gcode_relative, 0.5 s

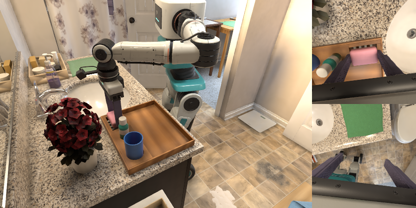R 393 -200 320, 0 0 -100, 0 -100 0, 128. L 392 485 55, 0 0 -100, 35 -94 0, 79. Base. Camera 328 1072 514, -13 -81 -57, -99 16 0

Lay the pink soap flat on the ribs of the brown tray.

T2 G91 G1 X0.5 Y0.1 Z-10.0 A0.0 B0.0 C0.0 S92.1
